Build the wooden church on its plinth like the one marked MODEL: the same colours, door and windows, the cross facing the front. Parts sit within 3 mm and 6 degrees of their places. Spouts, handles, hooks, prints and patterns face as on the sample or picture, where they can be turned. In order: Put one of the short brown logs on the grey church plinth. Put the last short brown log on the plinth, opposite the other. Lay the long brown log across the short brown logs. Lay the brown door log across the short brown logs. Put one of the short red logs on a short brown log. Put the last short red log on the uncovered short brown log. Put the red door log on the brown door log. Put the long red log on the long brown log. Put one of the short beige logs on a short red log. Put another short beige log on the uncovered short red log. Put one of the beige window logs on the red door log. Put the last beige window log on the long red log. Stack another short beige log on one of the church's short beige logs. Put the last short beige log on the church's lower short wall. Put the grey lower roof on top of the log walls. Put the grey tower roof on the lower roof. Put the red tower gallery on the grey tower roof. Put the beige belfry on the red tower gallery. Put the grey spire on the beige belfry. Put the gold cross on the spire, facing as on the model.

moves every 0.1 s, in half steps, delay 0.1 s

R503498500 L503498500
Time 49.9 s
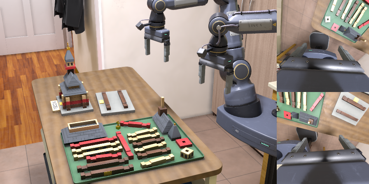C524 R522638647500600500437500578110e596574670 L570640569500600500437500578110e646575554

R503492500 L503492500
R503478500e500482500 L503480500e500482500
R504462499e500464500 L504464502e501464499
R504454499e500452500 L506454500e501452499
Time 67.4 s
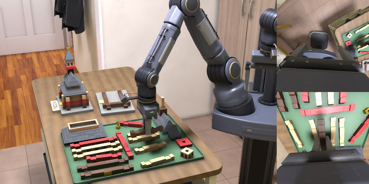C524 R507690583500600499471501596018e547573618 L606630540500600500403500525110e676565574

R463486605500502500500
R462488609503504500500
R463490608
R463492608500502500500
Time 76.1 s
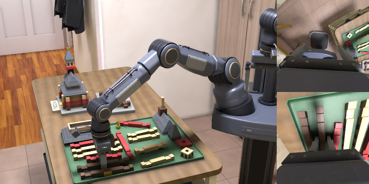C524 R468706544500600500472500596028e526611583 L606630540500600500403500525110e677565574

hold
R501498501
hold
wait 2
R501484501
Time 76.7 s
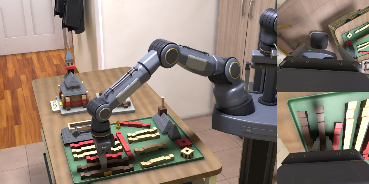C524 R468706544500600500472500596018e526611583 L606630540500600500403500525110e677565574

R503466503
R504440516499504501500
R506424533499510501500
R507424561500520500500
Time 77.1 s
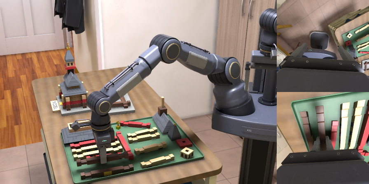C524 R468696547500600499475500597018e528603587 L606631540500600500403500525110e677565574

R512438584501530499500
R512454601500536500500
R513464608500538500500
R514476610500538500500
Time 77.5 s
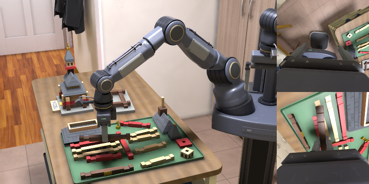C524 R470686563499600499495501600018e531593595 L606630540500600500403500525110e677565574

R513482611501538499500
R511484612501540499500
R513488608500538500500
R511492609500538500500
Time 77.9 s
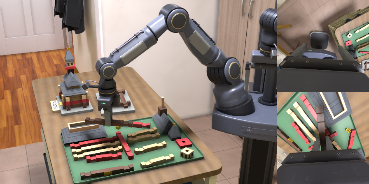C524 R473683588500600500526500596018e537582607 L606631540500600500403500525110e677565574

R511494609500538500500
R513496611500538500500
R513498608500538500500
R514500610500538500500
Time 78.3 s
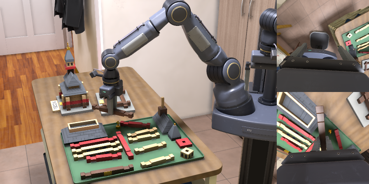C524 R475683610500600499551501586018e539579615 L606630540500600500403500525110e677565574

R513500611501538499500
R511502609501538499500
R513504608500538500500
R513506611501538501500
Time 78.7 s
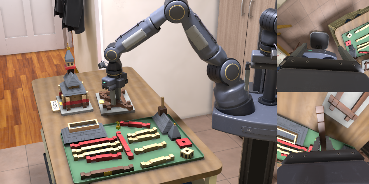C524 R477684633500600500573500569018e539578620 L606631540500600500403500525110e676565574

R513506611501538501500
R513508608500538500500
R513510611500538500500
R513512608500538500500
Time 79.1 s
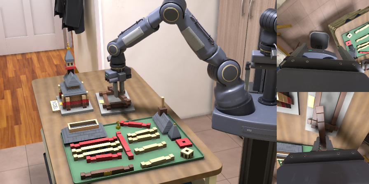C524 R479685652500600500587500549018e537580624 L606630540500600500403500525110e676565574

R511514609500538500500
R510518597500534500500
R510520578501528501500
R507522548501518501500
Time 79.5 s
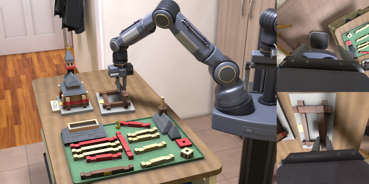C524 R481689673500600500597500526018e530586629 L606630540500600500403500525110e676565574

R504522519
R501514501
R503504500
hold
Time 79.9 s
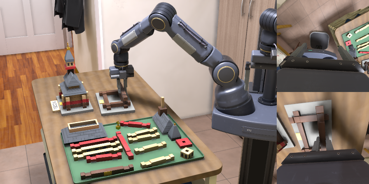C524 R481693677500600500598500521018e527589632 L606630540500600500403500525110e677565574

hold
R501506499
R500516497
R501524499
R503524500
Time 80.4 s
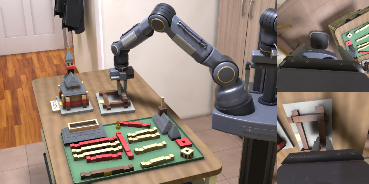C524 R481696677500600500598500521018e526591632 L606630540500600500403500525110e677565574

R503520500
R503514500
hold
hold
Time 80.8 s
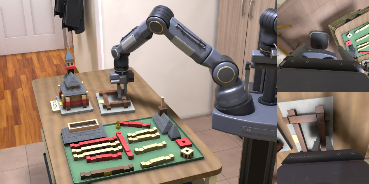C524 R481699677500600500598500521018e525593632 L606630540500600500403500525110e677565574

hold
R501500501500500500510
hold
hold
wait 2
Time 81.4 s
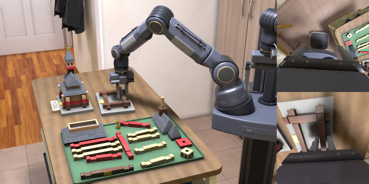C524 R481699677500600500598500521028e525593632 L606631540500600500403500525110e676565574

hold
R503482500
R503466497500498500500
R501450480500494500500
R500446459500486500500
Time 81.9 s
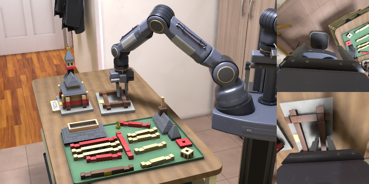C524 R481695676500600500598500522028e527589631 L606630540500600500403500525110e677565574

R499454428500476500500
R497466402500468500500
R496478387500464500500
R496484387500464500500
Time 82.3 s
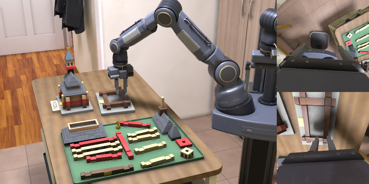C524 R480687660500600500592500539028e535581625 L606630540500600500403500525110e677565574

R496490387499462499500
R496494387499464499500
R497498385500464500500
R496498384499462501500
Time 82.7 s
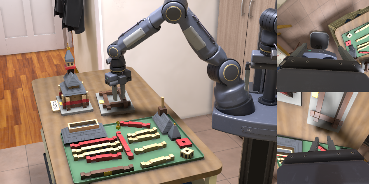C524 R479685636501600500579499561028e539578619 L606630540500600500403500525110e676565574

R497500385499462501500
R497502385500462500500
R496504387500464500500
R496504387500464500500
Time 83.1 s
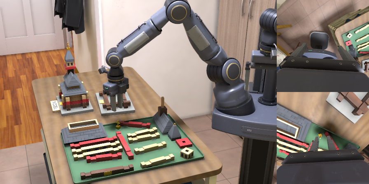C524 R478686612500600500559500581028e539579613 L606630540500600500403500525110e676565574

R496506387500462500500
R497506385499462501500e484520465
R496506389497464500500
R496508387497464500500
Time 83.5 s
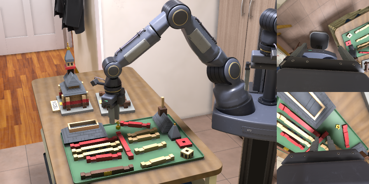C524 R476687589500600500536500593028e537583606 L606630540500600500403500525110e677565574

R496510384500462500500
R497510388500464500500
R496510387500464500500
R497512388499464501500
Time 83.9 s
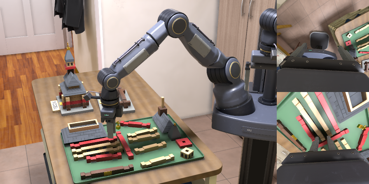C524 R475690565501600500511500599028e533591595 L606631540500600500403500525110e677565574

R496516389499464501500
R497518388499462501500
R495518401499466501500
R499518419499474501500
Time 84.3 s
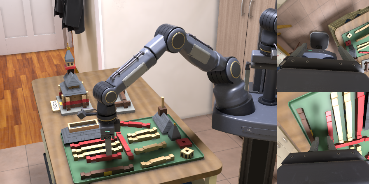C524 R474693542500600500484500599028e530603583 L606631540500600500403500525110e677565574

R500522453500484500500
R501524483
R500514500
hold
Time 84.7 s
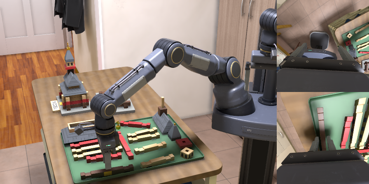C524 R473698533500600501475500597028e529609579 L606631540500600500403500525110e677565574

hold
hold
hold
R501506501
R501514501499500501500
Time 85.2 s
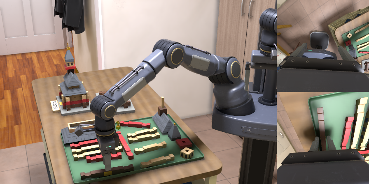C524 R473699533500600500475500597028e529610579 L606630540500600500403500525110e677565574

R501518501
R503514500
R503512500
R501510501
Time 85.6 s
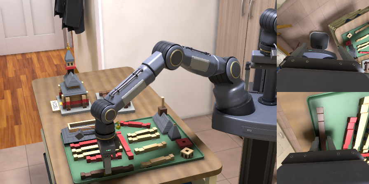C524 R473702533500600500475500597028e529611579 L606630540500600500403500525110e677565574

R501506501
hold
hold
R503496500500500500480
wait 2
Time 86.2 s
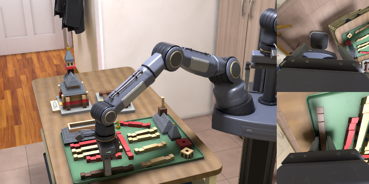C524 R473704533500600500475500597028e528612578 L606630540500600500403500525110e677565574

R503498503
hold
hold
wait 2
R501484501
